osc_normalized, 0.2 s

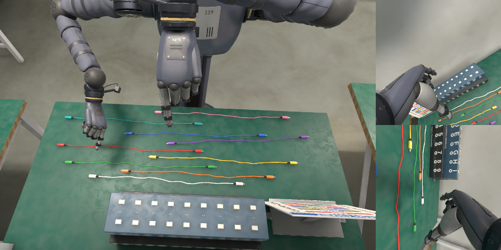R 392 -401 937, 42 -55 -73, 79 61 0, 72, tips 15 -12 123, 15 105 124, 6 44 74, -10 40 66, -21 39 59. L 504 -69 1360, 0 0 -100, -100 0 0, 72, tips 15 12 123, 15 -105 124, 6 -44 74, -10 -40 66, -22 -39 59. Base. Camera 791 -37 1760, -49 1 -87, -2 100 2

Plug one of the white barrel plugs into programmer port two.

[-0.009, 0.023, -0.014, -0.003, -0.009, 0.025, -0.49, 0.000, 0.000, 0.000, 0.000, 0.000, 0.000, 0.000, 0.000, 0.000, 0.000, 0.000, 0.000, 0.000, 0.000, 0.000, 0.000, 0.000, 0.000, 0.000, 0.000, 0.000, -0.50, 0.000, 0.000, 0.000, 0.000, 0.000, 0.000, 0.000, 0.000, 0.000, 0.000, 0.000, 0.000, 0.000, 0.000, 0.000, 0.000, 0.000, 0.000]
